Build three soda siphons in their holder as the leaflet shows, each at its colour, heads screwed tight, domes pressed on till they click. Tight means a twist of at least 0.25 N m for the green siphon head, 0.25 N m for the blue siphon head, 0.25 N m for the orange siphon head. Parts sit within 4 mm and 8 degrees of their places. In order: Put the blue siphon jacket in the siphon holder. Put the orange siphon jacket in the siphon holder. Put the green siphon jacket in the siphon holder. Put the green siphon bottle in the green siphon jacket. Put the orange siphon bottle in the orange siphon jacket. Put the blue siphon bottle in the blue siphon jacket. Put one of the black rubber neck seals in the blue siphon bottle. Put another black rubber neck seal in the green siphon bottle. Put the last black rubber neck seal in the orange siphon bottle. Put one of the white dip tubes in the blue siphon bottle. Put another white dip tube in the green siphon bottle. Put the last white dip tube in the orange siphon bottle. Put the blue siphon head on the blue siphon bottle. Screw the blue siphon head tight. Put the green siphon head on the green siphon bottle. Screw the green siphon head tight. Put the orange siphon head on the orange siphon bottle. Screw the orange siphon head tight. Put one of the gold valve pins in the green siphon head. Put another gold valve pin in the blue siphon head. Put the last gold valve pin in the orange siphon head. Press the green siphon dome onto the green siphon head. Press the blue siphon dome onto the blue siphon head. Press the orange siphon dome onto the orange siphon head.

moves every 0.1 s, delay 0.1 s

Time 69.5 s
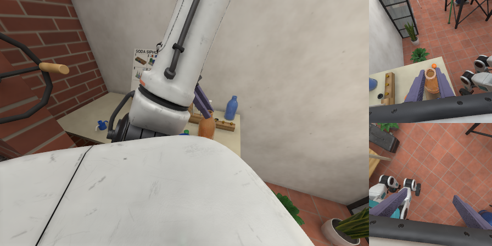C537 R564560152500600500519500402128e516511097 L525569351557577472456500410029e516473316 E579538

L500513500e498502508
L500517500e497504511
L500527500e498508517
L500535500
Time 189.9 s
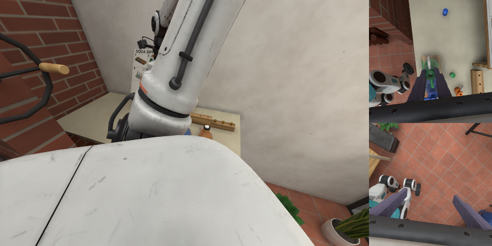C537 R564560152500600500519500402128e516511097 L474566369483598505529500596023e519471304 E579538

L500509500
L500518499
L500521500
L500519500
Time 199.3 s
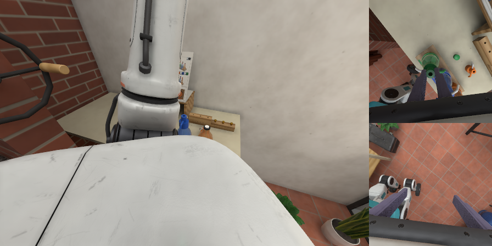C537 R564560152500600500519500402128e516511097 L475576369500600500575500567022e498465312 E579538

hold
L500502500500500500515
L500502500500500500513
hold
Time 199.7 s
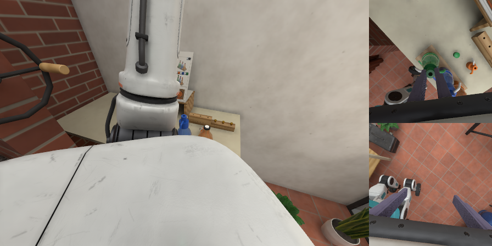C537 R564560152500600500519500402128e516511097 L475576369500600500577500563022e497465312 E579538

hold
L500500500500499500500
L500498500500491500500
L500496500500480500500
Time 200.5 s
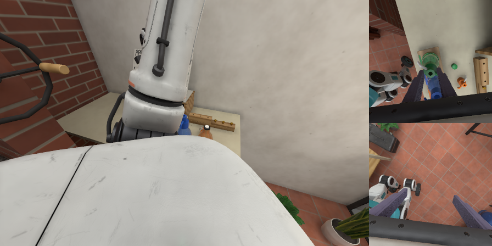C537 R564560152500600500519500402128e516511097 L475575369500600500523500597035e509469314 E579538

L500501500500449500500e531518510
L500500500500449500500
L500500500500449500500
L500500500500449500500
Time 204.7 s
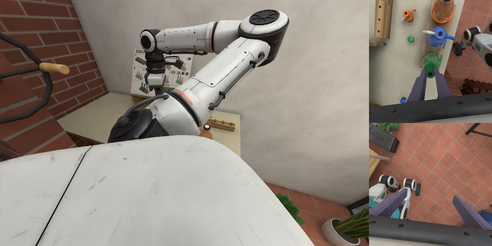C537 R564560152500600500519500402128e516511097 L475576369500600500483500401023e538502329 E579538

L500505500500553500500
L500505500500553500500
L501505500500553500500
L500505500500553500500
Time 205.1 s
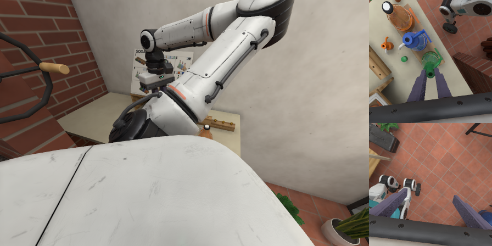C537 R564560152500600500519500402128e516511097 L475576369500600501423500436023e535495326 E579538

L500505500500552500500
L500505500499552500500
L500505500499553500500
L500505500500553500500e476475491
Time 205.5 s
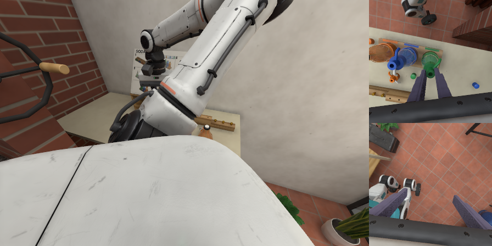C537 R564560152500600500519500402128e516511097 L475576369500600501402500519023e527483321 E579538

L501505500500553500500
L501505500500553500500
L500505500499553500500
L500505500499553500500
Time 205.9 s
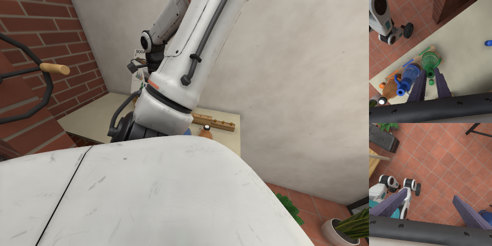C537 R564560152500600500519500402128e516512097 L475577369500600501438499578023e519476318 E579538

L500505500500553499500e482491497
L501505499500553499500e491497500
L501505500499552500500
L500504500499550500500
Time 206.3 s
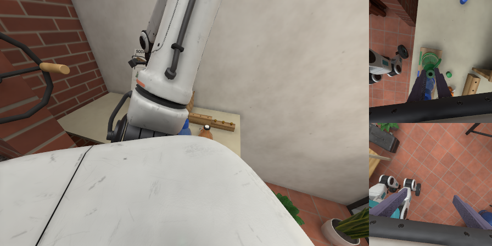C537 R564560152500600500519500402128e516511097 L475577369501600501513499599023e511471316 E579538

L500504499500546500500
L500503499500537500500
L501502500499526500500
L500502500499514500500
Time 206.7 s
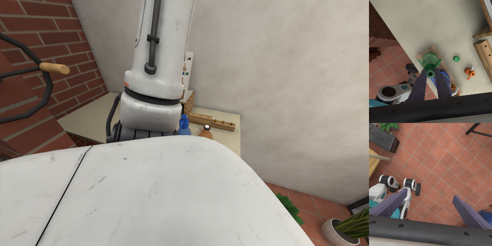C537 R564560152500600500519500402128e516511097 L475577369500600500572500570023e501466313 E579538

hold
hold
hold
L500502500500501500515
L500502500500501500513
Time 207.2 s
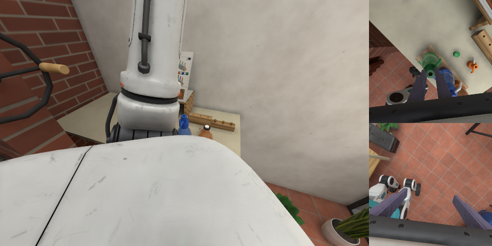C537 R564560152500600500519500402128e516511097 L475577369500600500580500561023e498466312 E579538

hold
hold
hold
hold
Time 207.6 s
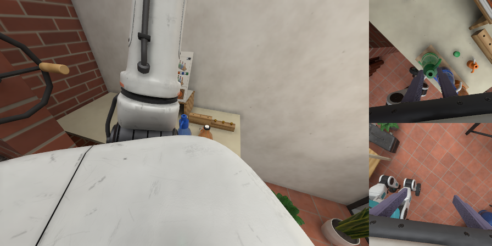C537 R564560152500600500519500402128e516511097 L475577369500600500580500560038e498466312 E579538

L500499499500495500500
L500497500500485500500
L501497500500473500500
L500499500500463500500
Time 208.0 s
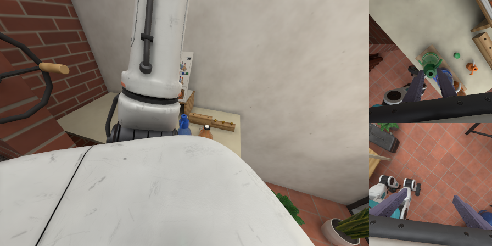C537 R564560152500600500519500402128e516511097 L475577369500600500573500568036e500466312 E579538

L500500500500455500500e530513508
L500500500500450500500
L500500500500448500500
L500500500500448500500
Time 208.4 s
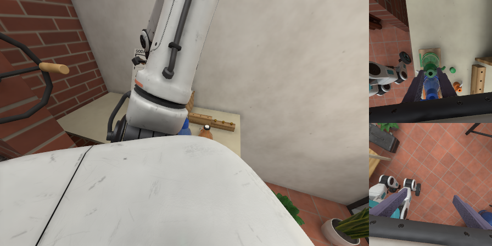C537 R564560152500600500519500402128e516511097 L475576369500600500505500600036e516473316 E579538

L500500500500448500500
L500500501500448500500
L500501500500448500500
L500501500501448500500
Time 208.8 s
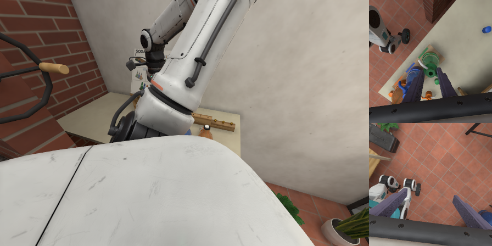C537 R564560152500600500519500402128e516511097 L475576369500600500432500573036e527482321 E579538

L500500500501448500500
L500500500500447500500
L499500500500447500500
L499500500500448500500
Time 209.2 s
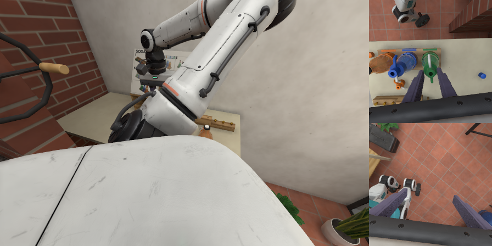C537 R564560152500600500519500402128e516511097 L475576369499600500401499511036e533490324 E579538

L500500499500448499500
L500501500500448499500
L500501500500448500500
L500500500500447500500
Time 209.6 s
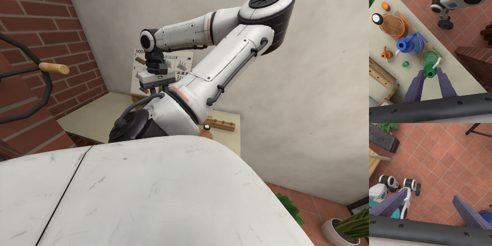C537 R564560152500600500519500402128e516511097 L475576369500600500430500429036e539503329 E579538

L500500500500447500500
L500500500500448500500
L500500500500448500500
L500500500500447500500
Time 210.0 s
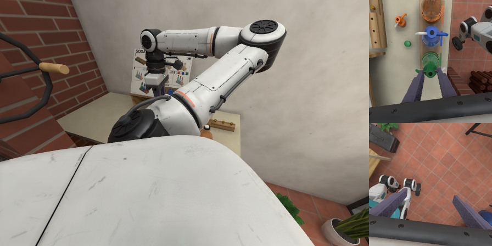C537 R564560152500600500519500402128e516511097 L475576369500600500493500400036e541510332 E579538

L500500500500447500500
L500500500500448500500
L500501500500449499500
L500501500500452499500e499506504
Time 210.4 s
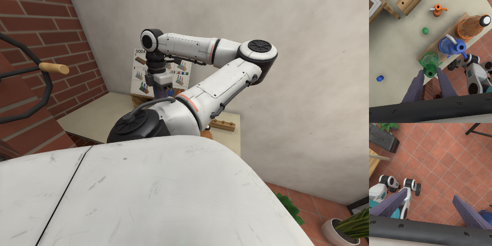C537 R564560152500600500519500402128e516511097 L475576369499600500574500433036e542520336 E579538

L500500499500459500500e499493498
L500501500500469500500
L500501500500480500475
hold
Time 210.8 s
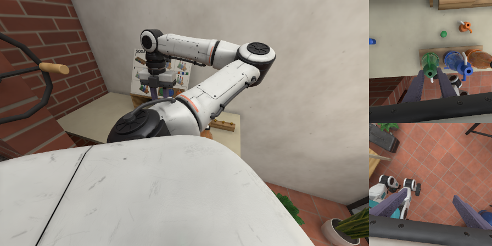C537 R564560152500600500519500402128e516511097 L475576369500600500598500479036e542519336 E579538

hold
hold
hold
hold
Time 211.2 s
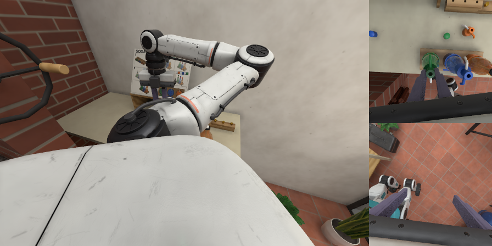C537 R564560152500600500519500402128e516511097 L475576369500600500599500486023e542520336 E579538

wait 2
L500503500500509500500
L500505500500521500500
L500505500499533500500
L500505500499542500500
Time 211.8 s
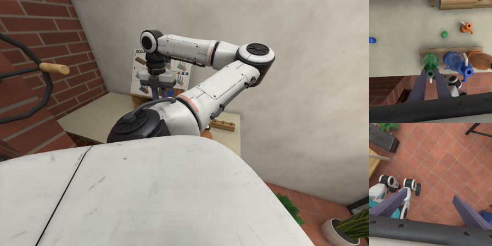C537 R564560152500600500519500402128e516511097 L475577369500600500594500466023e542518335 E579538

L501505500500548500500
L501505500500552500500
L500505500499553500500
L500505500499553500500
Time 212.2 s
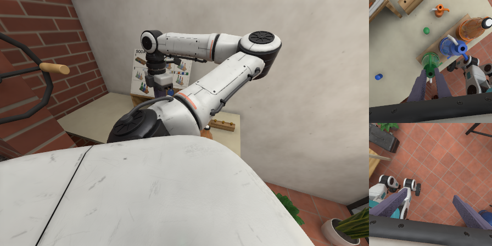C537 R564560152500600500519500402128e516511097 L475577369499600500546500411023e541511333 E579538

L500505500499554500500e495479492
L500505500500554500500
L500505500500553500500
L501505500499553500500
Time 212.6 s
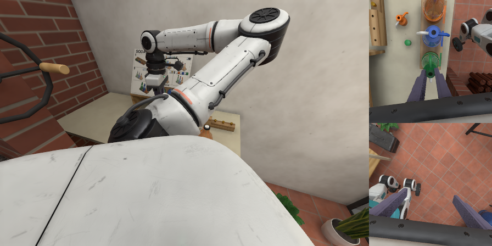C537 R564560152500600500519500402128e516511097 L475577369499600500468500405023e538501329 E579538

L501505500499553500500
L500505500500553500500
L500505500500554500500
L500505500499554500500
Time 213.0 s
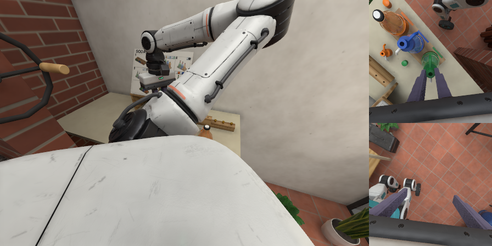C537 R564560152500600500519500402128e516511097 L475577369499600501409500458023e534492325 E579538

L500505500499553500500e481475492
L500505499499553500500
L500505499500553499500
L500505500499554499500
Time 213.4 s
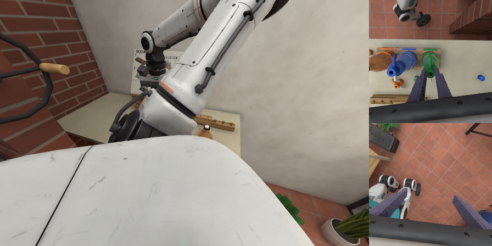C537 R564560152500600500519500402128e516511097 L475577369499600501407499537023e526481321 E579538

L501505500499554500500
L501505500500553500500
L500505499500553500500
L500505500499553499500e475486495
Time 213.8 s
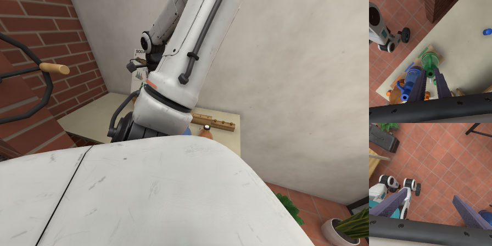C537 R564560152500600500519500402128e516511097 L475577369500600501453499588023e518475318 E579538

L501505500499553499500e479490497
L501505499499553500500e476489496
L500504499500551500500e471488495
L500504500500547499500
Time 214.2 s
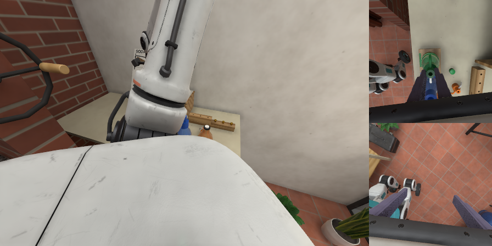C537 R564560152500600500519500402128e516511097 L475577369500600500531500595023e508469315 E579538

L500503500499537499500
L501502500500526500500
L501502500500514500500
L500502500500505500500
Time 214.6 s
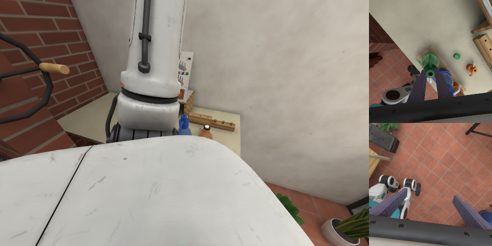C537 R564560152500600500519500402128e516511097 L475577369500600500577500564023e498466312 E579538

hold
hold
L500500500
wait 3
L500500500500500500515
L500500500500500500513
hold
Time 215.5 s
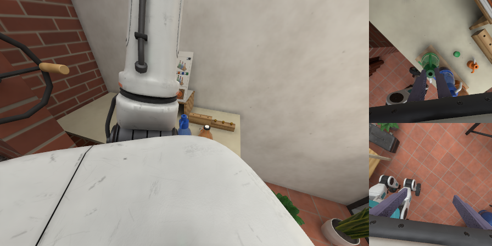C537 R564560152500600500519500402128e516511097 L475577369500600500580500560023e497465312 E579538

hold
hold
hold
L500500500500496500500
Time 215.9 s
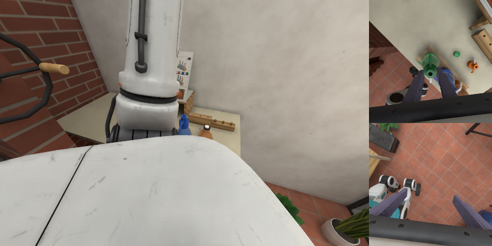C537 R564560152500600500519500402128e516511097 L475577369500600500580500560036e497465312 E579538

L500499500500488500500
L500498500500477500500
L500499500500466500500
L500500500500457500500
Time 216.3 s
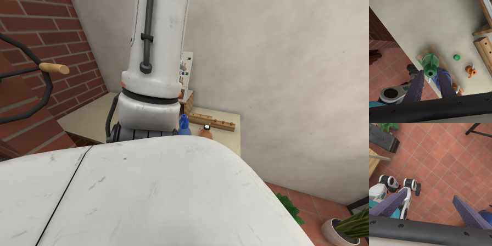C537 R564560152500600500519500402128e516511097 L475577369500600500561500579036e503467313 E579538

L500501500500452500500
L500501500500450500500
L500500500500449499500
L500500500500449500500
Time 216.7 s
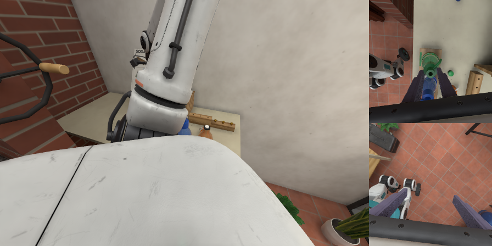C537 R564560152500600500519500402128e516511097 L475577369500600500492500600036e515473317 E579538

L500500500500449500500
L500500500500449500500
L500500500500449500500
L500500500500449500500
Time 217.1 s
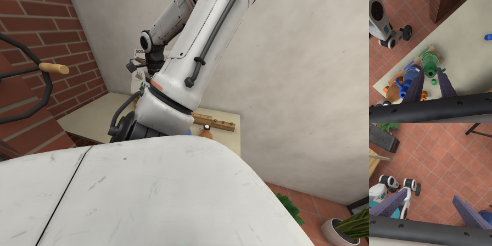C537 R564560152500600500519500402128e516511097 L475577369500600500430500571036e524480320 E579538

L500500500500449500500
L500501500500449500500
L500501500500448500500
L500500500500448500500
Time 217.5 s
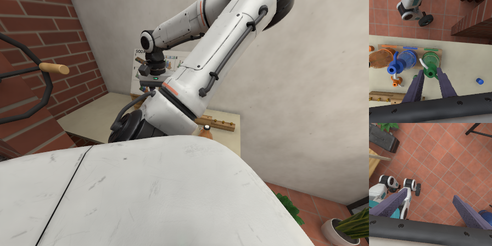C537 R564560152500600500519500402128e516512097 L475577369500600500400500491036e534493325 E579538

L499500500500449500500
L500500500500449500500
L500500500500449500500
L500500499500449500500
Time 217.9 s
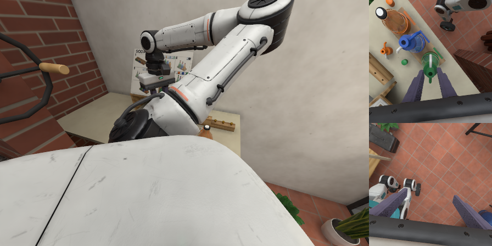C537 R564560152500600500519500402128e516512097 L475577369500600500429500429036e538500328 E579538

L500501499500449500500
L500500500500448500500
L500500500500448500500
L500500500500449500500
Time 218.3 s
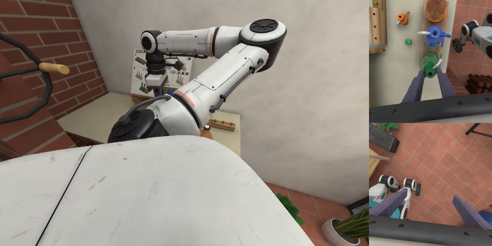C537 R564560152500600500519500402128e516512097 L475577369499600500511500401036e541512333 E579538

L500500500500449500500
L500500500500449499500
L500501500500449499500
L500501500500449500500
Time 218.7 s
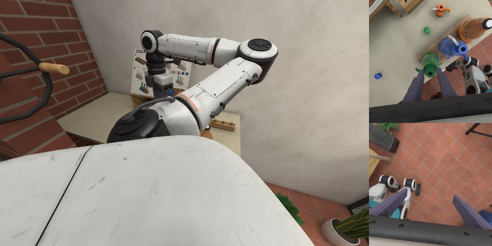C537 R564560152500600500519500402128e516512097 L475577369500600500578500437036e542520336 E579538

L500500500500452500500e500500500
L500501500500458500500e499492498
L501504499500468499500
L500508500500479500500
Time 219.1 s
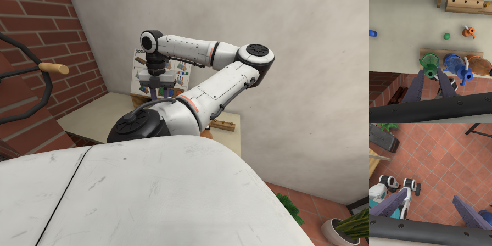C537 R564560152500600500519500402128e516511097 L475577369500600500600500495036e542520336 E579538

L500509501500490500500
L500508500500497500475
hold
hold
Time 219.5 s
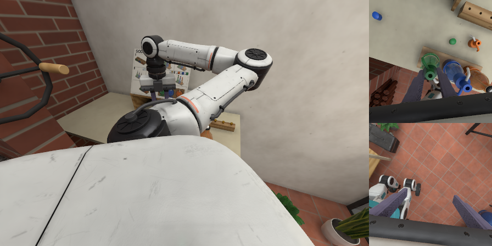C537 R564560152500600500519500402128e516511097 L475581369500600500599500515036e542522336 E579538

hold
hold
hold
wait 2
L500502500500509500500
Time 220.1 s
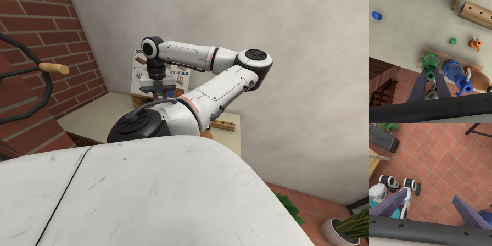C537 R564560152500600500519500402128e516511097 L475581369500600500599500515021e542522336 E579538

L500504500500520500500
L500505500500530500500
L500505500500538500500
L500505500500543500500
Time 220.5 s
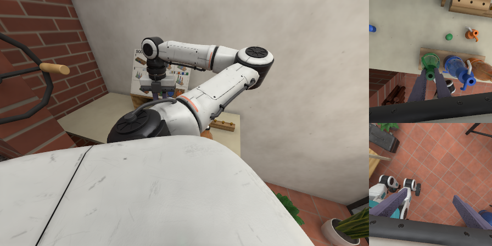C537 R564560152500600500519500402128e516512097 L475581369500600500599500488021e542520336 E579538

L500505500500547500500
L500505500499548500500
L501505500499548500500
L501505500500549500500
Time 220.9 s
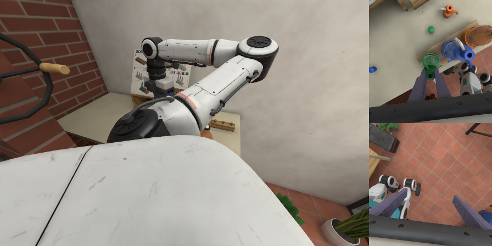C537 R564560152500600500519500402128e516512097 L475581369500600500562500421021e541513334 E579538

L500505499500549500500
L500505500500548500500
L500505500499548500500
L501505500499549500500
